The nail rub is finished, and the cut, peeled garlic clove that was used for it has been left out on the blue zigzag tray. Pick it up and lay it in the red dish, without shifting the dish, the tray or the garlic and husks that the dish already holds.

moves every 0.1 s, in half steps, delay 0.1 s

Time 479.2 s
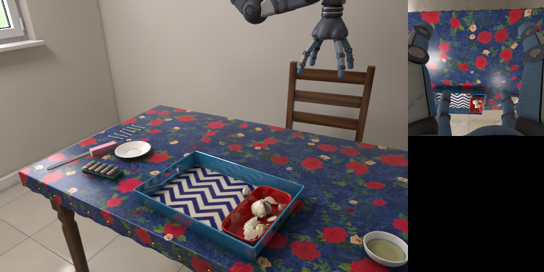C525 R593560502500600500518500402150t500414647i586500647m500586647r414500647e543517542

hold
R494502501499504498500t500504500i496500500m500496500r504500500
R485506506498510497500t500507500i493500500m500493500r507500500
R473512509496518493500t500510500i490500500m500490500r510500500
R463514512492526491500t500510500i490500500m500490500r510500500
R455518515491530489500t500509500i489500500m500489500r511500500
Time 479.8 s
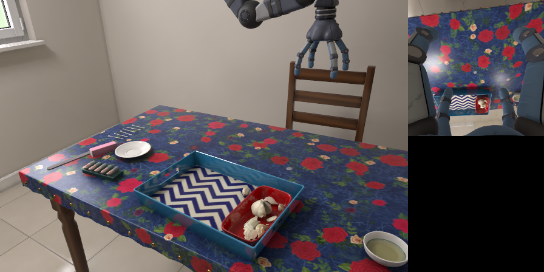C525 R589561503504600497508497400138t500423647i577500647m500577647r423500647e539521544

R452518517492532486500t500507500i489500500m500489500r511500500
R450518518494534485500t500505500i489500500m500489500r511500500
R450520518494534485500t500505500i489500500m500489500r511500500
R452520517494534485500t500506500i489500500m500489500r511500500
R452520517494534485500t500507500i489500500m500489500r511500500
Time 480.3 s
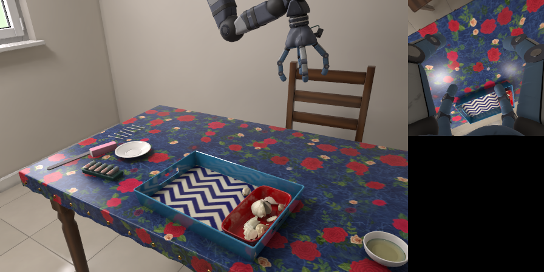C525 R576566507515598487476491403112t500433647i561500647m500561647r439500647e523533555

R452520517495534484500t500508500i489500500m500489500r511500500
R452520517495534484500t500509500i489500500m500489500r511500500
R454520516495534484500t500509500i488500500m500488500r512500500
R454520516495534484500t500509500i488500500m500488500r512500500
R454518516497534483500t500509500i488500500m500488500r512500500
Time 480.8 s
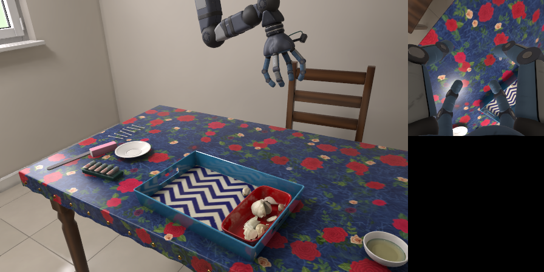C525 R561572512524594475442493419080t500447647i543500647m500543647r457500647e504540571

R455518517496532481500t500510500i488500500m500488500r512500500
R454520516496532481500t500510500i488500500m500488500r512500500
R452520517496534481500t500511499i487500499m500487499r513500499
R454518516496534481500t500511499i494500499m500494499r506500499
R455518517496532481500t500511500i494500500m500494500r506500500
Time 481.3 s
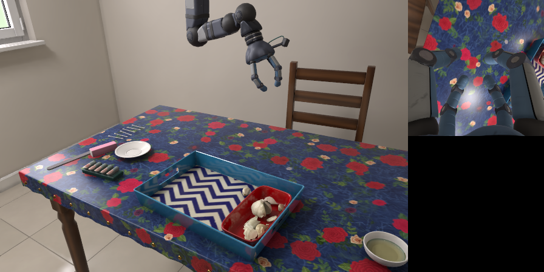C525 R550576516530588465421503439051t500461647i528500647m500528647r472500647e491541585

R455518515498532480500t500511500i497500500m500497500r503500500
R455518515498532480500t500503500i498500500m500498500r502500500
R453520514496532481500t500509497i485500494m500485494r515500494
R449520516496532481500t500502500i499500500m500499500r501500500
R436526521496532486500t500504501m500502501r498500501
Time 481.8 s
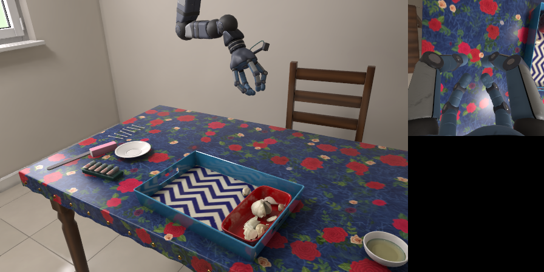C525 R538581520533582453408517465029t500474645i519500645m500519645r481500645e479536602

R418534527499530494500t500501500i501500500m500501500r499500500e487464577
R407536531500530500500t500502500i504500501m500504501r496500501e495464575
R410536532500534500500t500501500e490464562
R416534526500534500500e500470551
R431528521498530501500e551478556
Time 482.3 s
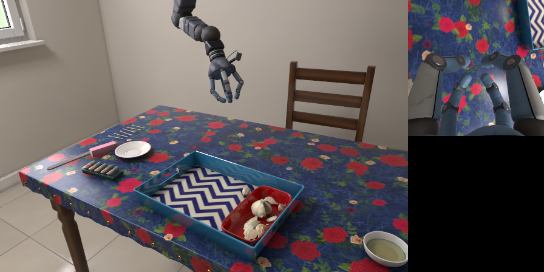C525 R515590527521580444403522494031t500476646i523500646m500523646r477500646e474527620

R451520515498524501500e575486549
R469512511500516500500e559492530
R480506505501510502500e531496514
hold
hold
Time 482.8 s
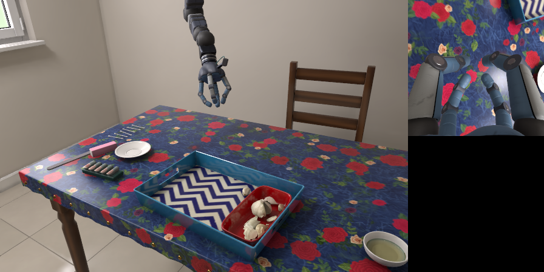C525 R505594531511580441403521511032t500476646i524500646m500524646r476500646e487523630

hold
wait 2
B504495500
B511488500
B519480500
B526473500
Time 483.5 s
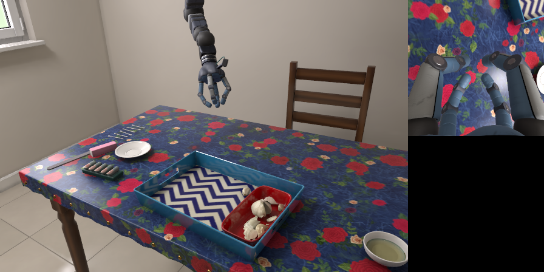C525 R505594528511580441403521511032t500476646i524500646m500524646r476500646e487523627

B532466500
B538460500
B541456501
B544454501
R500500500500500500500 B545452500
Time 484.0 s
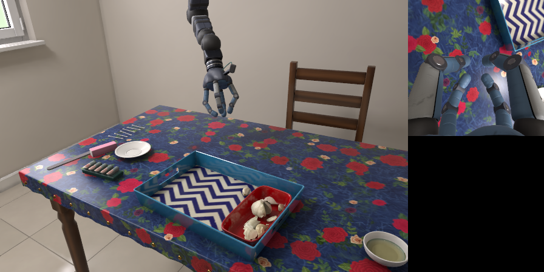C525 R510594502511580441403521510032t500476646i524500646m500524646r476500646e492523601

B545452500
B544453500
B542456500
R500500500 B538459500
B533464501
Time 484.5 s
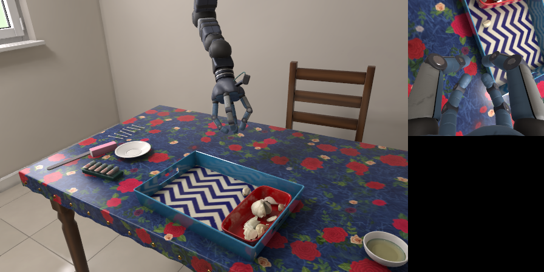C525 R517594466511580441403521510032t500476646i524500646m500524646r476500646e499523567

B528470501
B522478500
B514485500
B506493500
hold
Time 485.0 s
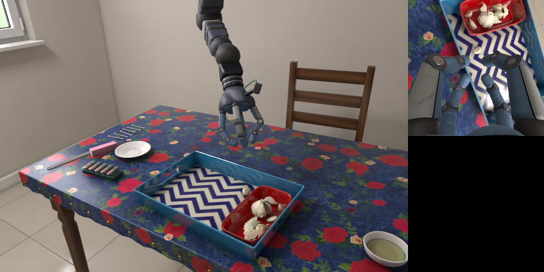C525 R521594446511580441403521510032t500476646i524500646m500524646r476500646e502523546

hold
hold
hold
R500510484508500502500t500499500i501500500m500501500r499500500
R500520465515502503500t500498500i502500500m500502500r498500500
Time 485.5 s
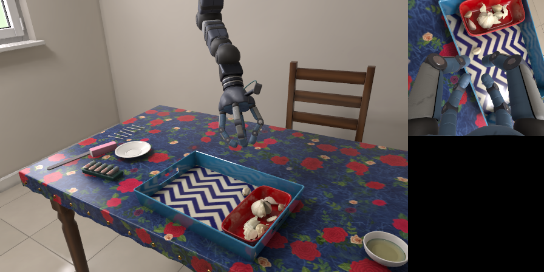C525 R520594446511580441403521510032t500476646i524500646m500524646r476500646e502523546

R500526449522502506500
R500534449529502506500
R500538449535500508500
R500540456537500508500
R500540465539500507500
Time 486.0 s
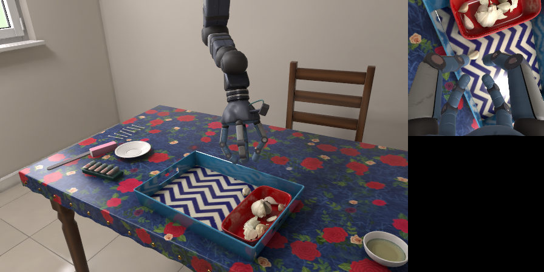C525 R520604434505593463402512516036t500474646i526500646m500526646r474500646e508537519

R501538474538498506500
R501536481538498506500
R500534488534498506500
R500534493523498503500
R499534498514498501500
